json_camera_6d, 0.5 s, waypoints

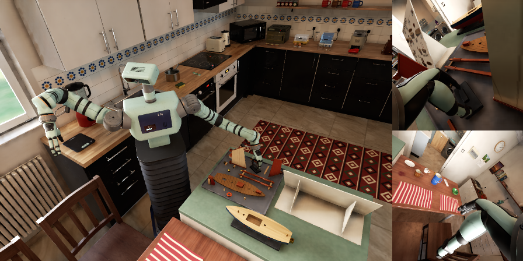R -609 72 1042, 7 81 58, 28 54 -79, 81, tips 13 -10 103, 18 89 104, 3 90 105. L 398 238 1556, -6 84 53, -46 -50 74, 31, tips 12 -7 105, 13 -64 105, 5 -36 62. Base. Camera 1164, -7 -81 -58
{"right": {"position": [-0.609, 0.072, 1.042], "rotation": [0.957, -0.219, 0.189, 0.281, 0.544, -0.790], "gripper": 0.081, "thumb": [0.013, -0.010, 0.103], "index": [0.018, 0.089, 0.104], "middle": [0.003, 0.090, 0.105]}, "left": {"position": [0.398, 0.238, 1.556], "rotation": [-0.887, 0.199, -0.415, -0.457, -0.499, 0.736], "gripper": 0.031, "thumb": [0.012, -0.007, 0.105], "index": [0.013, -0.064, 0.105], "middle": [0.005, -0.036, 0.062]}, "base": [0.000, 0.000, 0.000]}

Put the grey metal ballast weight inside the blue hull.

{"right": {"position": [-0.610, 0.073, 1.043], "rotation": [0.957, -0.220, 0.189, 0.281, 0.544, -0.791], "gripper": 0.081, "thumb": [0.013, -0.010, 0.103], "index": [0.018, 0.089, 0.104], "middle": [0.003, 0.090, 0.105]}, "left": {"position": [0.398, 0.245, 1.559], "rotation": [-0.888, 0.200, -0.414, -0.456, -0.497, 0.738], "gripper": 0.023, "thumb": [0.012, -0.014, 0.105], "index": [0.013, -0.064, 0.105], "middle": [0.005, -0.037, 0.062]}, "base": [0.000, 0.000, -0.001]}
